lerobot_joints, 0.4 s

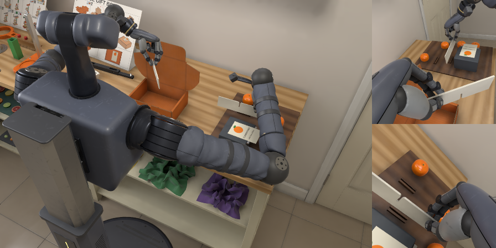R joints 43 57 -31 104 54 -82 22, 559 -355 943, -8 -6 -99, 99 9 -9, 0, tips 15 40 124, 23 53 125, 7 52 125, -10 41 57, -22 41 52. L joints 62 37 -41 107 94 -78 18, 475 52 1078, -31 -38 -87, -64 76 -10, 0, tips 15 -38 124, 24 -52 126, 6 -51 124, -10 -43 55, -22 -42 51. Torso joints 673. Base. Camera -452 -531 1815, 65 31 -70, 45 -89 2
{"right_j1.pos": 42.6, "right_j2.pos": 57.5, "right_j3.pos": -31.3, "right_j4.pos": 103.6, "right_j5.pos": 54.3, "right_j6.pos": -81.6, "right_j7.pos": 22.1, "right_grip.pos": 0, "right_thumb_x.pos": 15.2, "right_thumb_y.pos": 39.7, "right_thumb_z.pos": 124.3, "right_index_x.pos": 23.5, "right_index_y.pos": 53.2, "right_index_z.pos": 125.0, "right_middle_x.pos": 6.6, "right_middle_y.pos": 52.1, "right_middle_z.pos": 125.5, "right_ring_x.pos": -9.8, "right_ring_y.pos": 41.4, "right_ring_z.pos": 57.4, "right_little_x.pos": -21.6, "right_little_y.pos": 40.5, "right_little_z.pos": 52.4, "left_j1.pos": 61.9, "left_j2.pos": 37.2, "left_j3.pos": -40.9, "left_j4.pos": 107.0, "left_j5.pos": 93.7, "left_j6.pos": -77.6, "left_j7.pos": 17.9, "left_grip.pos": 0, "left_thumb_x.pos": 15.2, "left_thumb_y.pos": -38.0, "left_thumb_z.pos": 123.8, "left_index_x.pos": 24.2, "left_index_y.pos": -51.6, "left_index_z.pos": 125.5, "left_middle_x.pos": 6.1, "left_middle_y.pos": -51.5, "left_middle_z.pos": 123.7, "left_ring_x.pos": -9.9, "left_ring_y.pos": -43.4, "left_ring_z.pos": 55.5, "left_little_x.pos": -21.8, "left_little_y.pos": -41.5, "left_little_z.pos": 50.7, "t1.pos": 673.0, "forward.pos": 0.0, "left.pos": 0.0, "turn_left.pos": 0.0}

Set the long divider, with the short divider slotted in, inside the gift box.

{"right_j1.pos": 47.0, "right_j2.pos": 51.7, "right_j3.pos": -34.2, "right_j4.pos": 112.4, "right_j5.pos": 57.5, "right_j6.pos": -87.7, "right_j7.pos": 19.9, "right_grip.pos": 0, "right_thumb_x.pos": 16.9, "right_thumb_y.pos": 56.8, "right_thumb_z.pos": 118.0, "right_index_x.pos": 21.7, "right_index_y.pos": 45.2, "right_index_z.pos": 121.9, "right_middle_x.pos": 5.5, "right_middle_y.pos": 42.6, "right_middle_z.pos": 120.7, "right_ring_x.pos": -9.8, "right_ring_y.pos": 42.0, "right_ring_z.pos": 56.3, "right_little_x.pos": -21.2, "right_little_y.pos": 40.4, "right_little_z.pos": 52.4, "left_j1.pos": 61.8, "left_j2.pos": 36.5, "left_j3.pos": -41.4, "left_j4.pos": 107.0, "left_j5.pos": 92.9, "left_j6.pos": -77.2, "left_j7.pos": 18.4, "left_grip.pos": 0, "left_thumb_x.pos": 17.2, "left_thumb_y.pos": -50.0, "left_thumb_z.pos": 119.8, "left_index_x.pos": 21.8, "left_index_y.pos": -45.1, "left_index_z.pos": 122.6, "left_middle_x.pos": 5.4, "left_middle_y.pos": -46.2, "left_middle_z.pos": 120.9, "left_ring_x.pos": -10.0, "left_ring_y.pos": -43.7, "left_ring_z.pos": 55.3, "left_little_x.pos": -21.1, "left_little_y.pos": -40.7, "left_little_z.pos": 51.3, "t1.pos": 673.0, "forward.pos": -0.3, "left.pos": 0.0, "turn_left.pos": 0.0}
